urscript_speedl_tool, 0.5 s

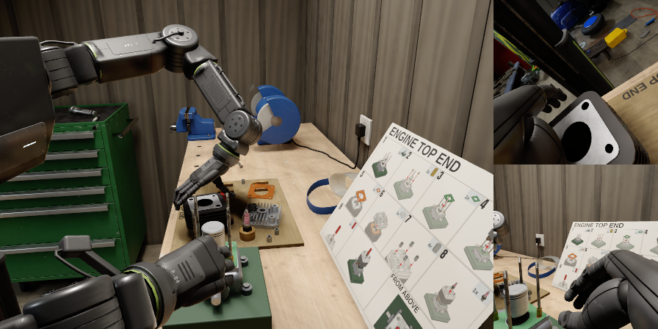R -73 287 400, -4 63 78, 87 -36 34, 11, tips 13 27 105, 18 51 105, 3 51 105, -10 52 102, -23 53 92. L -112 383 766, 0 100 0, 96 0 28, 81, tips 13 27 92, 18 -107 93, 3 -107 95, -10 -107 91, -25 -102 73. Base. Camera 462, -1 35 94, 100 4 0

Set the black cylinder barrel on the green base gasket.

speedl(in_tool([0.000, 0.000, 0.000, 0.00, 0.00, 0.00]), a=5) # right
rq_move(221) # right
set_thumb([0.000, 0.000, 0.000]) # right
set_index([0.000, 0.000, 0.000]) # right
set_middle([0.000, 0.000, 0.000]) # right
set_ring([0.000, 0.000, 0.000]) # right
set_little([0.000, 0.000, 0.000]) # right
speedl(in_tool([0.000, 0.000, 0.004, 0.00, 0.00, 0.00]), a=5) # left
rq_move(0) # left
set_thumb([0.000, -0.006, 0.006]) # left
set_index([0.000, 0.012, 0.008]) # left
set_middle([0.000, 0.012, 0.008]) # left
set_ring([0.000, 0.010, 0.008]) # left
set_little([0.002, 0.007, 0.007]) # left
set_base([0.000, 0.000, 0.000])
